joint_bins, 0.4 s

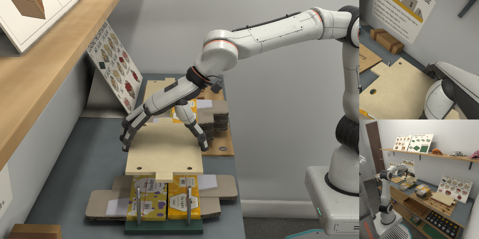R joints -24 9 90 -31 55 16, 657 235 146, 1 3 -100, 100 2 1, 136, tips 22 -34 165, 30 168 165, 6 168 167, -17 168 161, -40 157 139. Torso joints 273. Base. Camera 622 1372 759, 0 -91 -42, -100 0 1

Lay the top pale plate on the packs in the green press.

120 133 123 122 130 137 255 128 128 128 128 128 128 128 128 128 128 128 128 128 128 128 128 128 128 128
